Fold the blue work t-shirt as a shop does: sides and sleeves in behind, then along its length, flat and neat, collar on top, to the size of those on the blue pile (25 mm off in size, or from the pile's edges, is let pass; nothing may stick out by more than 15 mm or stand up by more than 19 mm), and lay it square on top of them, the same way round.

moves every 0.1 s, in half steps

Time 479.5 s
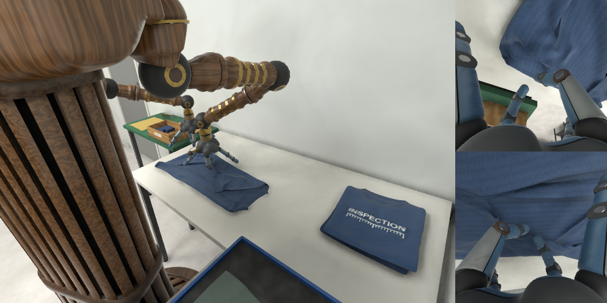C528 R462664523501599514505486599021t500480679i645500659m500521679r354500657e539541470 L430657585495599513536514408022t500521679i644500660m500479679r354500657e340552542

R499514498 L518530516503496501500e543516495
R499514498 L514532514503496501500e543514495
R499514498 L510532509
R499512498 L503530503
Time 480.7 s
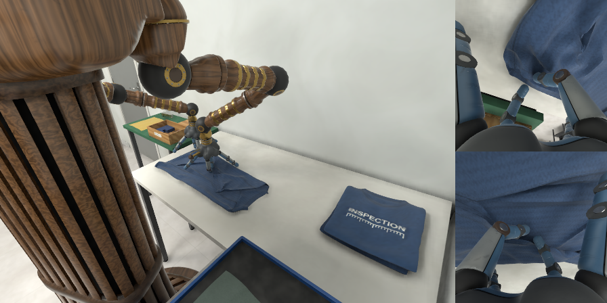C528 R461670522501599514505486599019t500482678i645500659m500521679r354500657e538545470 L432669592494599514538515409021t500520678i644500660m500479679r354500657e349559540

Rt500496502 L487500516
L487500516
Rt500496503 L487502516
Rt500495503 L487502516
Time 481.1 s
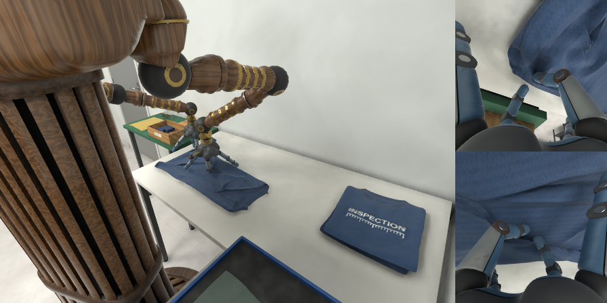C528 R461670523501599514505486599019t500482678i645500659m500521679r354500657e538545470 L430669595494599514538515409022t500520679i644500660m500479679r354500657e349559540

L488500514
L491502510
L494502507
Rt500494503 Le511498500
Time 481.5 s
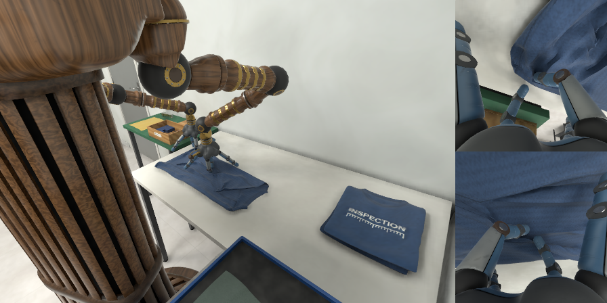C528 R461669523501599514505486599019t500482678i645500659m500521679r354500657e538545470 L428669598494599514538515409022t500521679i644500660m500479679r354500657e348559540

hold
hold
Lt500501501
Rt500493503
R499500498 L497498499t500504501m500497500
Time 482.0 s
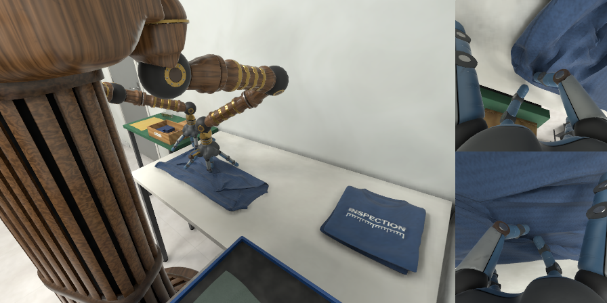C528 R461669523501599514505486599020t500481678i645500659m500521679r354500657e538545470 L428669598494599514538515409022t500521679i644500660m500479679r354500657e349558540

R499490498 L497494499t500505501
R497480497t500494503e499482507 L498488501t500505500
R494472500t500498501e498478510 L500482500500502500500
R490470502t500503499 L501478497t500500499
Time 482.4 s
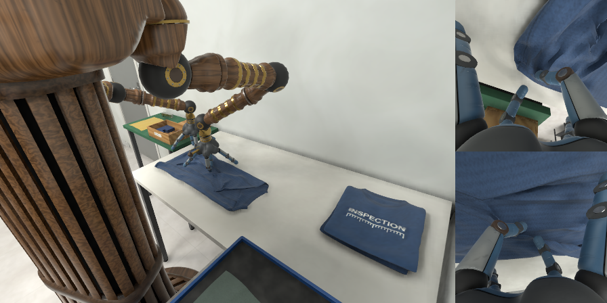C528 R461665523501599514505486599026t500475681i645500659m500521679r354500657e538542470 L428667598494599514538515409030t500526679i644500660m500476679r354500657e348557541

R488470503t500505498 L503476497499504498500t500498499
R483472505t500505498 L504478500499506498500t500498500
R472476510 L504482500500508500500t500498500
R459480517 L508488499498510501500
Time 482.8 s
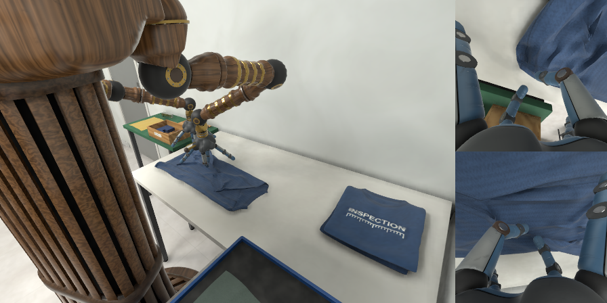C528 R456660525501599514505486599021t500480679i645500659m500521679r354500657e537539472 L430663598495599514533515407028t500524679i644500660m500476679r354500657e347555542

R445480523502498499500e460500539 L511494500497512499500
R434484528e451502544 L515498500497516499500
R431486531502500499500e447510544 L521500498497520499500
R430494529e444514543 L524500496497524499500
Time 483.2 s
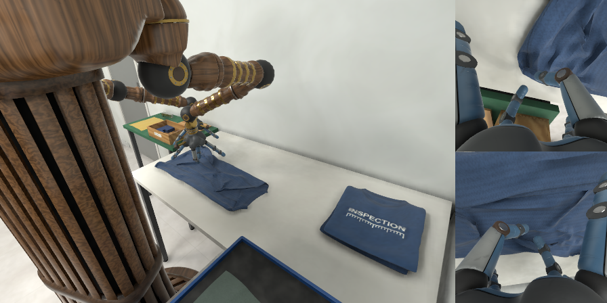C528 R442657532501599515505485599021t500480679i645500659m500521679r354500657e527540481 L434663598498599512520512403028t500524679i644500660m500476679r354500657e350555541

R428502530503500501500e441520540 L524498496497524499500
R429510527504500500500e441524535 L523496497497522499500
R433516526e439522534 L518498497499516498500
R442520522 L510502498500510500500
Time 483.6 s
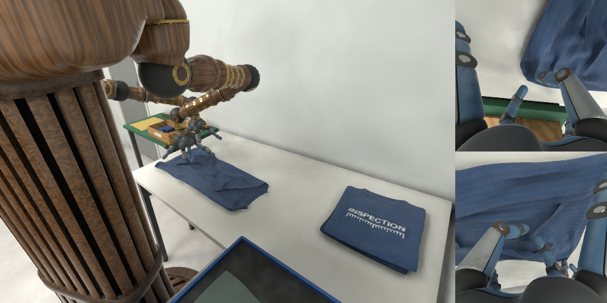C528 R427660539501599516505484599021t500480679i645500659m500521679r354500657e514544490 L438663598500599510506510401028t500524679i644500660m500476679r354500657e354555541

R459520517503500501500 L506506498500506500500
R475522508 L504510498500504500500
R488524503 L504512498
R494522500 L503514497502502499500
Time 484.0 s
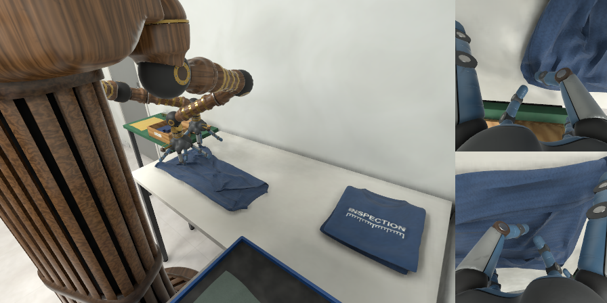C528 R422665541501599517505483598021t500480679i645500659m500521679r354500657e508549492 L439665598500599510503510401028t500524679i644500660m500476679r354500657e356556540

R497522499 L503516497
R497520497 L501516497500502500500
R499518498e492508501 L501514497
R502512499 L502510499
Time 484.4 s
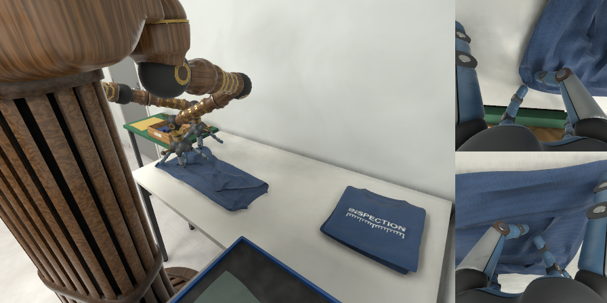C528 R422669541501599517505483598020t500481679i645500659m500521679r354500657e506552492 L440669598500599510502510401028t500523679i644500660m500476679r354500657e358559539

L503504501
R499502498t500499500 L506500504
L511500506
L514500507t500501501
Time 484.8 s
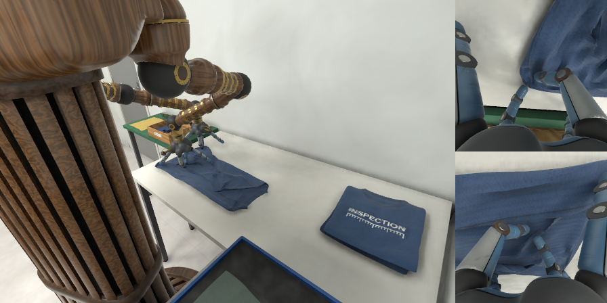C528 R421669541501599517505483598019t500482678i645500659m500521679r354500657e506552492 L442669600500600510502510401027t500523678i644500660m500476679r354500657e361559538

Rt500498501 L512500508
L513500510t500502501
Rt500497502 L515500509
L516500508
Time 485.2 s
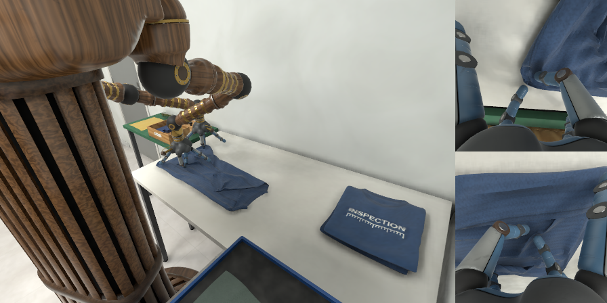C528 R421669541501599517505483598019t500481678i645500659m500521679r354500657e506552492 L445669602500600510502510400028t500524679i644500660m500476679r354500657e366560537

L517502510
R501502497t500497502 L515502511
L512500508
Rt500496502 L509500507
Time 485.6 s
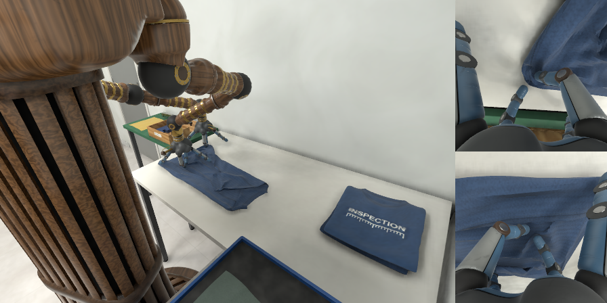C528 R421669541501599517505483598019t500482678i645500659m500521679r354500657e506552492 L448669605500600510502510400028t500524679i644500660m500476679r354500657e373560535

L509502505
Rt500495502 L506502504
hold
Rt500495502
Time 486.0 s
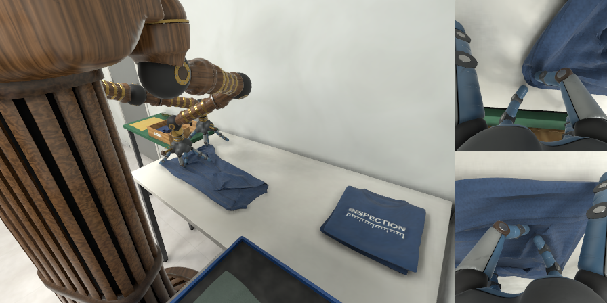C528 R422669541501599517505483598020t500481678i645500659m500521679r354500657e506552492 L449669606500600510502510400028t500524679i644500660m500476679r354500657e377560534

hold
Rt500495502
R501498497
R501490497 L499502498498500501500
R501480497t500495502 L500502500494500500500
R501472497t500499501 L501504502491500499500t500501500
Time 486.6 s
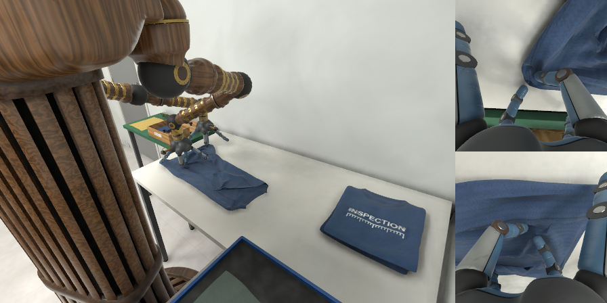C528 R422667541501599517505483598024t500477680i645500659m500521679r354500657e507551492 L450669606500600507501507400028t500524679i644500660m500476679r354500657e380561532

R503468497t500503499 L497504499491500499500
R505470496 L496502495494498500500
R506476498e505482502 L495502493497498499500
R502486499 L496500491500500500500
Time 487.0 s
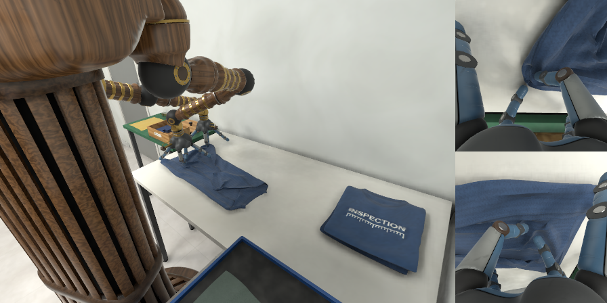C528 R423661541501598517505483598022t500479679i645500659m500521679r354500657e509547492 L450670607500600500502500400028t500524678i644500660m500476679r354500657e394561526

Lt500501501e510502492
Rt500501500
L492500492t500502502
hold
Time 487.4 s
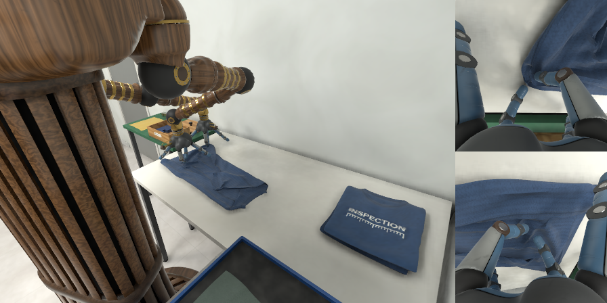C528 R423661541501599517505483598021t500480679i645500659m500521679r354500657e509547492 L450670607500600501502501400028t500523678i644500660m500476679r354500657e395561525

hold
R508490494 Lt500497501i502500498m500504500
R520480490 Lt500496500m500505500
R538476486 Lt500501500m500505500
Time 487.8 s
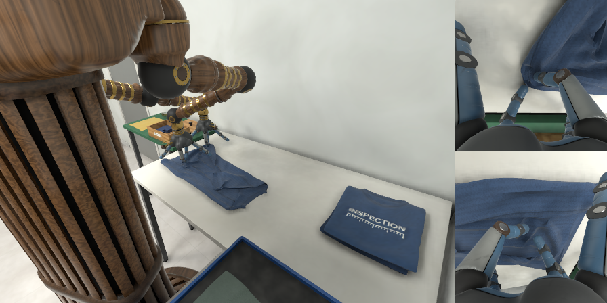C528 R425659540501598517505483598020t500480679i645500659m500521679r354500657e511545491 L450670607500600500502500400022t500520679i643500660m500478679r354500657e396561525

R554478479500502500500e548478475 Lt500502500i503500497m500505500
R574480474497504499500e560474466 Lm500505500e496504500
R584484467e567476457 Lm500505500
R586488466498504501500e569480452 Lm500506500e496504500
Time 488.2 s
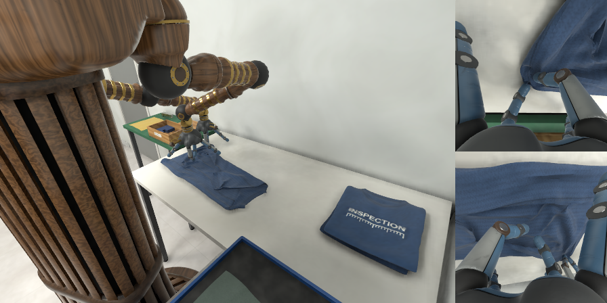C528 R440655534501599517507483598020t500480679i645500659m500521679r354500657e524540484 L450670607500600501502501400017t500521678i642500661m500484679r354500657e397561524

R586494466498504501500e563482450 Lt500502501m500506500
R590502467497504499500e560484447 Lm500506500e494504500
R594506465497504499500e560486442 Lm500506499
R596512464e557488439 Lm500507501
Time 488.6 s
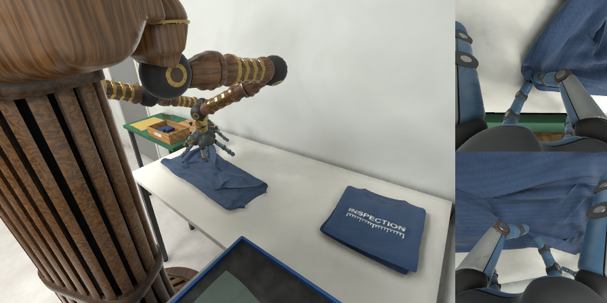C528 R457654528501599516510484598020t500480679i645500659m500521679r354500657e539536471 L450670607500600501502501400011t500521678i642500661m500490679r354500657e396561525

R592516466497502499500e551490442 Lm500507501e498502496
R581518471497504499500e539494449 Lm500506500
R560520477e529500460 Lt500493497i502500498m500512492r502500502e497506499
R539520484 Lt500484491i499500501m500524482r505500504
